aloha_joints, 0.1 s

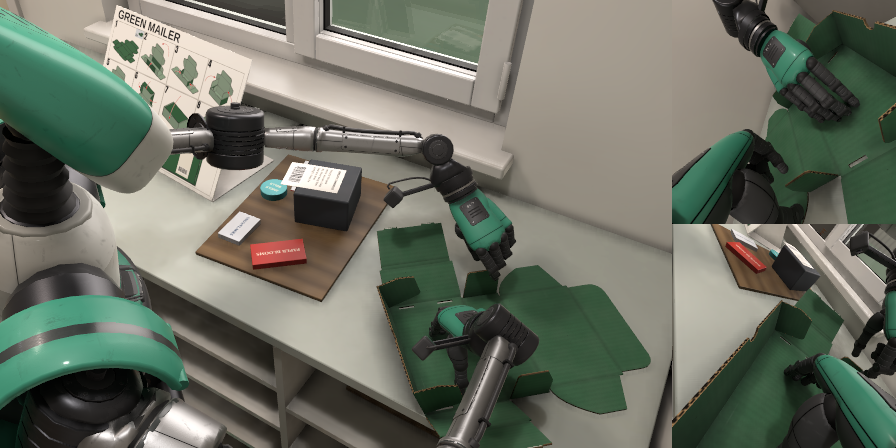R joints 75 44 -75 84 100 -57 -50, 556 -115 795, 2 2 -100, 21 98 3, 96, tips 16 -11 122, 21 104 125, 4 106 125, -13 106 122, -28 104 102. L joints 85 12 -72 45 101 -56 -79, 690 -8 853, 36 -8 -93, 5 100 -7, 26, tips 15 -16 125, 15 -70 125, 6 -44 74, -10 -40 66, -22 -39 60. Torso joints 199. Base. Camera 136 -596 1618, 31 68 -66, 91 -41 1
[1.483, 0.215, -1.253, 0.794, 1.766, -0.970, -1.374, 0.27, 0.015, -0.016, 0.125, 0.015, -0.070, 0.125, 0.006, -0.044, 0.074, -0.010, -0.040, 0.066, -0.022, -0.039, 0.060, 1.312, 0.766, -1.304, 1.459, 1.752, -0.996, -0.865, 1.00, 0.016, -0.011, 0.122, 0.021, 0.104, 0.125, 0.004, 0.106, 0.125, -0.013, 0.106, 0.122, -0.028, 0.104, 0.102, 0.199, 0.000, 0.000, 0.000]

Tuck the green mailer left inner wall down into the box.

[1.474, 0.200, -1.248, 0.765, 1.768, -0.968, -1.396, 0.20, 0.015, -0.021, 0.125, 0.015, -0.065, 0.125, 0.006, -0.044, 0.074, -0.010, -0.041, 0.066, -0.021, -0.039, 0.059, 1.303, 0.755, -1.317, 1.440, 1.744, -0.997, -0.866, 0.90, 0.018, -0.008, 0.123, 0.021, 0.106, 0.125, 0.003, 0.102, 0.127, -0.013, 0.107, 0.122, -0.028, 0.104, 0.102, 0.198, 0.000, 0.000, 0.000]
